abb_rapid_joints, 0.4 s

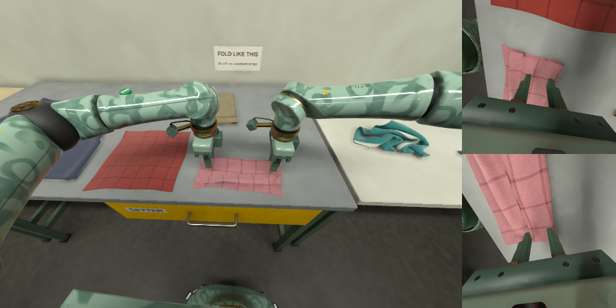R joints 114 25 -111 99 -106 86 -45, 504 -98 883, 0 0 -100, 100 1 0, 32. L joints 95 30 -87 101 121 -111 18, 497 109 883, -1 0 -100, 100 2 -1, 32. Torso joints 244. Base. Head 6 49. Camera 185 8 1275, 66 6 -75, 10 -100 0
T_ROB_R: MoveAbsJ [114.2,25.0,-111.4,98.8,-106.1,86.1,-44.9], vmax, fine, tool0;
T_ROB_R: g_MoveTo 32.4;
T_ROB_L: MoveAbsJ [95.5,29.9,-87.2,101.3,120.6,-110.7,18.1], vmax, fine, tool0;
T_ROB_L: g_MoveTo 32.0;
Set_torso [243.7];
Set_base [0.0,0.0,0.0];
Set_head [5.6,48.6];

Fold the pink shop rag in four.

T_ROB_R: MoveAbsJ [111.5,24.3,-112.4,95.3,-107.0,83.9,-46.5], vmax, fine, tool0;
T_ROB_L: MoveAbsJ [92.2,28.0,-86.6,95.5,116.6,-109.1,13.3], vmax, fine, tool0;
Set_base [0.0,0.1,0.0];
